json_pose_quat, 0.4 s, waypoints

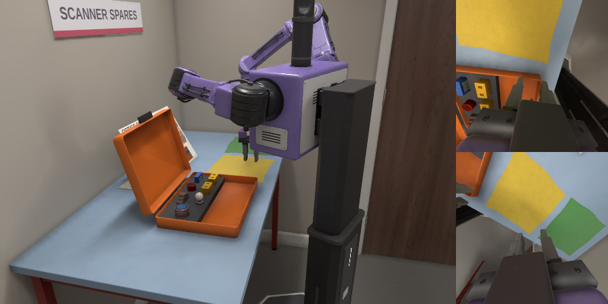R 454 -269 1060, 0 1 -100, 94 -35 0, 35. L 309 -97 922, 0 -1 -100, -93 -36 0, 35. Base. Camera -454 955 1453, 60 -71 -36, -77 -64 -2
{"right": {"position": [0.454, -0.269, 1.060], "rotation": [0.002, -0.820, -0.572, -0.002], "gripper": 0.035}, "left": {"position": [0.309, -0.097, 0.922], "rotation": [0.003, 0.826, -0.564, 0.003], "gripper": 0.035}, "base": [0.000, 0.000, 0.000]}

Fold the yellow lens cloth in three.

{"right": {"position": [0.415, -0.322, 0.993], "rotation": [0.002, -0.706, -0.708, 0.000]}, "left": {"position": [0.293, -0.144, 0.883], "rotation": [-0.001, 0.822, -0.570, -0.002]}}
